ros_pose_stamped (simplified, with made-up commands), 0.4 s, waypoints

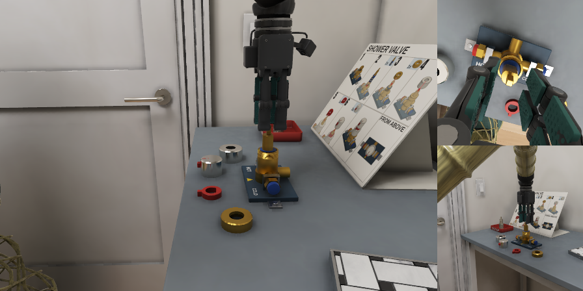R 742 -414 140, 1 0 -100, -37 -93 -1, 35. Base. Camera 429 -877 278, 39 86 -33, 91 -41 -1
pose: {position: {x: 0.7425, y: -0.4140, z: 0.1397}, orientation: {x: -0.982, y: 0.188, z: -0.004, w: 0.002}}
gripper: {position: 0.0350}
base: {forward: 0.0000, left: 0.0000, turn_left: 0.000}

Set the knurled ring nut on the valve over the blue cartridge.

pose: {position: {x: 0.6894, y: -0.4571, z: 0.1642}, orientation: {x: -0.995, y: -0.100, z: -0.003, w: -0.001}}
gripper: {position: 0.0715}
